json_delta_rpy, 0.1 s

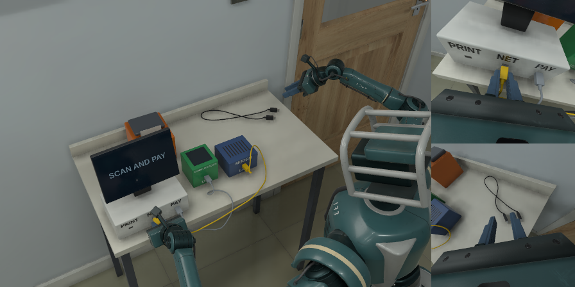R 567 -428 150, 72 26 -65, 34 -94 0, 30. L 586 282 42, 77 -30 -56, -35 -94 0, 15. Base. Camera -106 821 1182, 47 -56 -68, -78 -63 -2

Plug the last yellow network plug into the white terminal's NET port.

{"left": {"position": {"x": 2.1, "y": -0.7, "z": 0.0}, "grip": 0.00}}
